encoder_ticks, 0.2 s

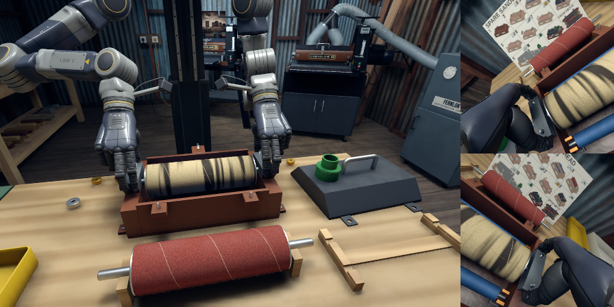R joints 56 58 -105 113 21 -74 66, 450 -145 97, 0 0 -100, 100 1 0, 79, tips 15 1 124, 23 95 125, 6 95 125, -10 40 63, -21 40 58. L joints 41 6 -53 114 -3 -81 13, 449 155 98, 1 0 -100, -100 -1 -1, 79, tips 15 -1 124, 24 -95 125, 7 -95 125, -10 -40 63, -21 -39 57. Torso joints 678. Base. Camera 931 -14 397, -86 16 -48, 18 98 0
2681,2702,849,3335,2286,1211,2802,79,15,1,124,23,95,125,6,95,125,-10,40,63,-21,40,58,2515,2115,1448,3345,2009,1127,2194,79,15,-1,124,24,-95,125,7,-95,125,-10,-40,63,-21,-39,57,678,0,0,2048

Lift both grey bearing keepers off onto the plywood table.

2677,2709,864,3346,2300,1196,2798,64,16,26,123,23,83,126,6,83,125,-10,40,61,-20,39,56,2508,2131,1449,3356,2017,1104,2204,64,15,-25,124,23,-82,126,7,-84,125,-10,-40,60,-20,-40,54,678,0,0,2048
